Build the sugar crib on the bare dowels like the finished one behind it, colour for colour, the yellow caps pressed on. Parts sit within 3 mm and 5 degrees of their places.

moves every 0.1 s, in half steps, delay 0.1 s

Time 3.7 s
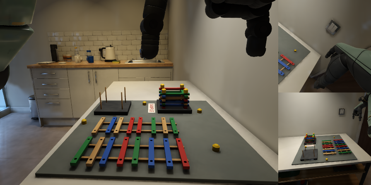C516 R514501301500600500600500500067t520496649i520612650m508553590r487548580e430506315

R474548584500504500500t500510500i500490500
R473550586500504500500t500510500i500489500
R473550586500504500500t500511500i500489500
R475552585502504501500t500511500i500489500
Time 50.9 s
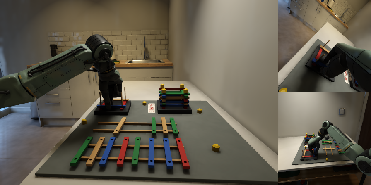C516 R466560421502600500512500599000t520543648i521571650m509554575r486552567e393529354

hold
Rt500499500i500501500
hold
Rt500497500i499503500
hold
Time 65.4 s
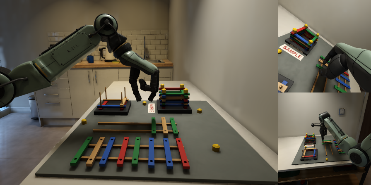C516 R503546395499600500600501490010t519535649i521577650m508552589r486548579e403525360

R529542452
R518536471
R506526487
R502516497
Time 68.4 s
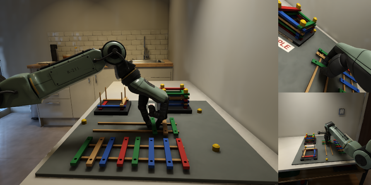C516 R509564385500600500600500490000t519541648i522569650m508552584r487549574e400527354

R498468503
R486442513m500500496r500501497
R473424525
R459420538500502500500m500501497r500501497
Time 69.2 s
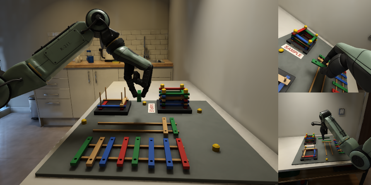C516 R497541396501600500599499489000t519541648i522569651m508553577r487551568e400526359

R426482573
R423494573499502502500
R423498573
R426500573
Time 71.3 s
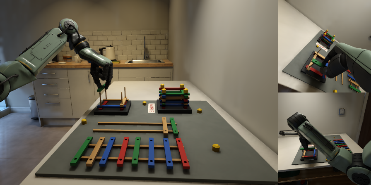C516 R458542435500600499599500486001t520542648i522569651m508554576r486552567e385527373

R500510500
R500506500
hold
hold
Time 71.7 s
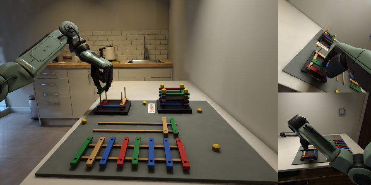C516 R458544435500600499599500486001t520542648i522569651m508554576r486552567e385527372

hold
R501506498
R501516498
R500530500
R500542500
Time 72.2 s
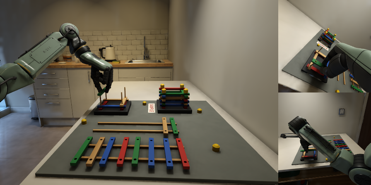C516 R458547435500600499599500486001t520542648i522569651m508554576r486552567e384527371

R498544499
R500538500
R500528500
R500518500
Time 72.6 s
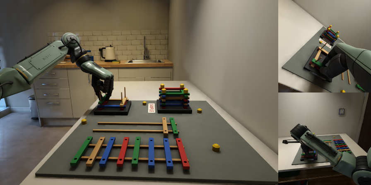C516 R458556435500600499599500486001t520542648i522569651m508554576r486552567e382529368

R500506500t504513496
hold
hold
Rt501506498i500493498
Rt499500500i500499500
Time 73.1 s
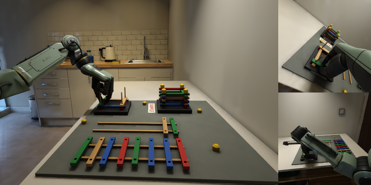C516 R458557435500600499599500486001t521542648i522569651m508554576r486552567e382529368

Ri500501500
Rt500499500
Ri500501500
Rt501499500
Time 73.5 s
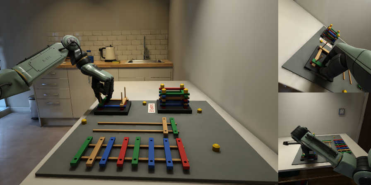C516 R458557435500600499599500486003t520540649i522571651m508554576r486552567e382529368

Rt501495500i500505500m500500501r500500501
Rt500494500i499507499m500500502r500498505
Rt499496500i499505499m500499508r500497508
Rt499499500m500499506r500497508
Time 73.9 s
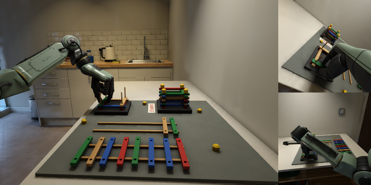C516 R458557435500600499599500486010t520536649i522575651m508554577r487551569e382529368

Rt500501500m500497506r500499506
Rt500501500m500498505r500500504
R500492500m500499504
R500480500
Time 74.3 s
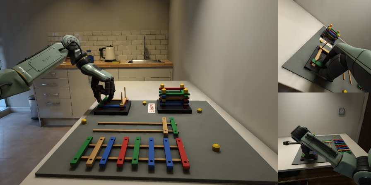C516 R458557435500600499599500486010t520535649i521577650m508551584r487548578e382529368

R501458498m500501502r500500501
R501434496
R506426487m500501502
R515434474m500501502
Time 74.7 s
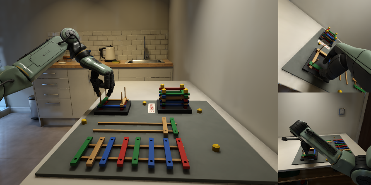C516 R458550434500600499599500486010t520535649i521577650m508551588r487548579e383528370

R526454452m500501501
R537474433
R544490419
R549498412
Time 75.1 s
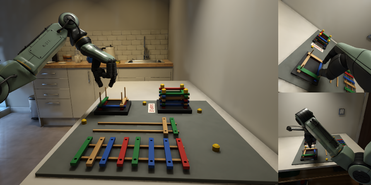C516 R463537424500600499599500486011t520535649i521577650m508552589r487548580e387528369

R548502409500498500500
R549504412
R549508412
R547512414498498499500
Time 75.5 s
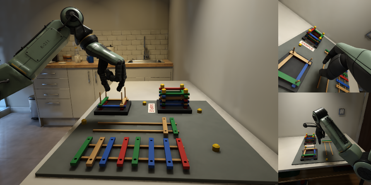C516 R474537404499600500599501488011t520535649i521577650m508552589r487548580e389529360

R546518413
R546522413
R547522414501500498500
R546522415501498498500
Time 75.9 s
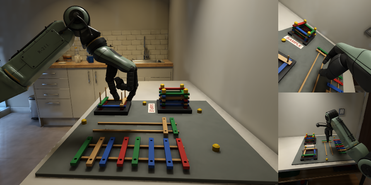C516 R483541387499600500599501489011t520535649i521577650m508552589r487548580e389530353

R547524414
R547524414
R545524417
R542522422499498497500
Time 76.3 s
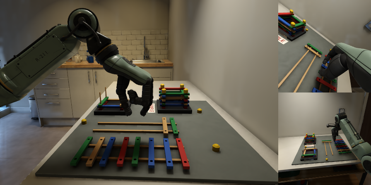C516 R494546368499600500599501490011t520535649i521577650m508552589r487548580e392530346

R537524433
R528528449
R516526470
R506522487
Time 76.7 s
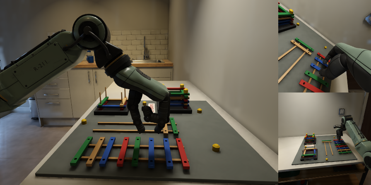C516 R503552350500600501600500491011t520535649i521577650m508552589r487548580e394530342

R501514498
R499506502
hold
hold
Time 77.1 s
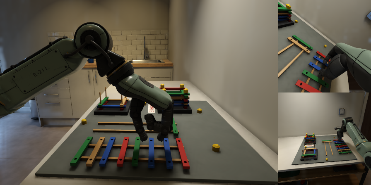C516 R504555349500600500600500491011t520535649i521577650m508552589r487548580e394530342

hold
R498514499t500503500i500497500
R496528499t500503499i500497499
R497534501t500501500i500499500
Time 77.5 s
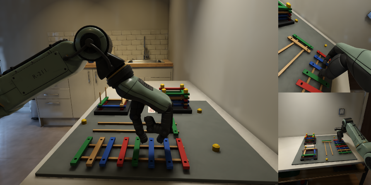C516 R504558349500600500600500491008t520536649i521576650m508552589r487548580e393530342

R500530500t500501500i500499500
R500522500t500505499i501495499m500500498r500500498
R500516500t499500500i500500501m500501500r500500501
Rt500501500i500499500r500500501
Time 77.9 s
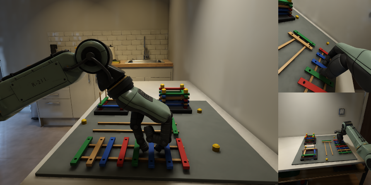C516 R504564349500600500600500491003t520540648i521572649m508552588r487548579e391531342

Rt500504499i500496499m500500499r500500498
Rt500499501i500501500m500500501r500500499
R500500500t500498501r500500501
Rt500499500i500501500r500500501
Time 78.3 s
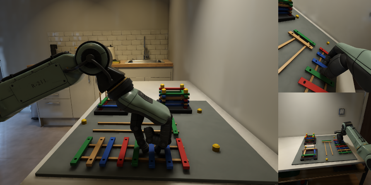C516 R504564349500600500600500491004t520539648i521573650m508553589r487548578e390531341

Rt501506498i501494498m500500498r500500499
Rt501511497i501489497m500499496r500500496
Rt499499501i499503501m500499500r500500501
Rt500501500i500501500m500500501r500500501
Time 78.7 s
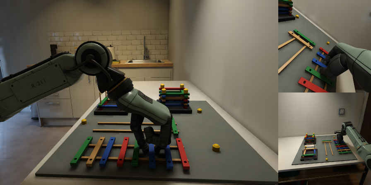C516 R504564349500600500600500491001t520542648i521571649m508552587r487548577e390531341

Rt501506498i501495498m500500498r500501499
Rt501512497i502489497m500500496r500500496
Rt501511497
R500498500m500500496r500500497
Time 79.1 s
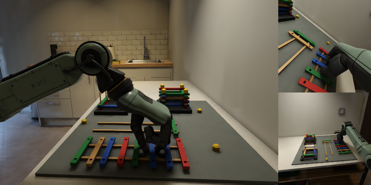C516 R504564349500600500600500491000t520543648i522571649m508552585r487549576e390531341

R499484502i501490497m500500496r500500497
R498468506m500500496r500500497
R490450525500494500500m500500496r500501497
R480440550499486502500m500500496r500501497
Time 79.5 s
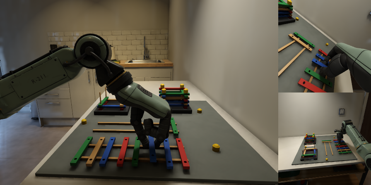C516 R503559350501600500600499491000t519543648i521571649m508552581r487549572e391531342

R472444573499476502500
R467452587499464502500m500501498r500501497
R465458590500456500500
R465458593502450501500
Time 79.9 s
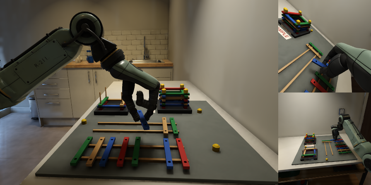C516 R497547367501600499599499513000t519543648i521571649m508553577r487550569e392530345

R465460593501444503500m500501499r500501499
R465462593501442503500
R464468594502440501500
R465472597502438501500
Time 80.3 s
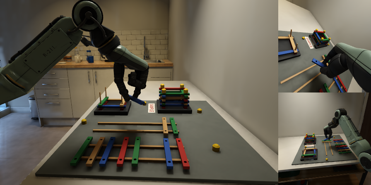C516 R489539387501600499585500553001t519543648i521571649m508554576r486551567e396529348

R462482598502438501500
R462490600502440501500
R461498602502444501500
R462500600502446501500
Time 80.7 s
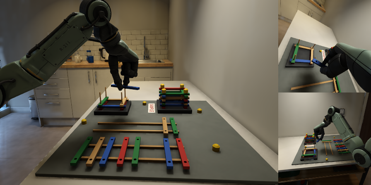C516 R482535406501600499557500582001t519543648i521571649m508554576r486551567e401526354

R462500600502452501500
R463500596502458501500
R467500587502468501500
R472500576503478499500
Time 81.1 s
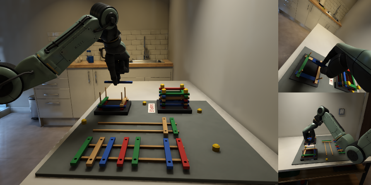C516 R473535430501600499521501598001t519543648i521571649m508554576r486551567e406522363

R476504559503488499500
R482508544
R490512525
R498512511
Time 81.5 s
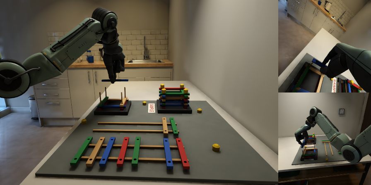C516 R468536443501600500513500599001t519543648i521571649m508554576r486551567e406520369

R499508502
hold
R500500500
hold
R500502500
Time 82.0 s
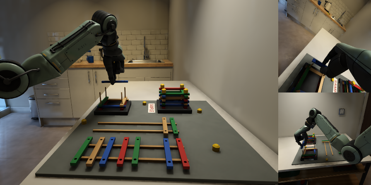C516 R468538443501600500513500599001t519543648i521571649m508554576r486551567e405521369

R500512500
R500522500
R500522500
R500518500
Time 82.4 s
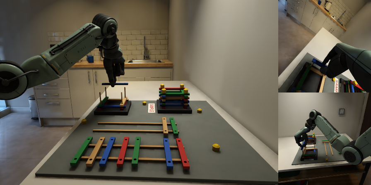C516 R468541443501600500513500599001t519543648i521571649m508554576r486551567e405521369

R500514500
R500512500
hold
R498502499
